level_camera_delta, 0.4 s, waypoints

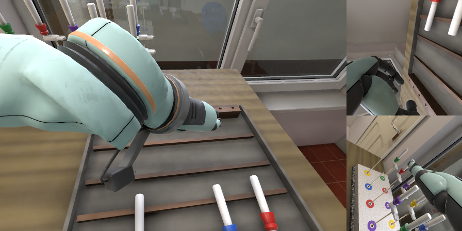R -79 81 328, -20 97 12, -83 -24 51, 25, tips 46 87 63, 22 121 81, 3 129 86. L 39 225 205, -7 79 61, -100 -3 -8, 19, tips 14 -17 91, 14 -61 92, 5 -36 62. Base. Head -9 23. Camera 376, 4 71 70, 100 -6 0

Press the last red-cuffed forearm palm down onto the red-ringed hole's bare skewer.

R500500500500500500499t501500500i500500501m500500501 L617534411450505496499t500500500i500500500m500500500 B500500500
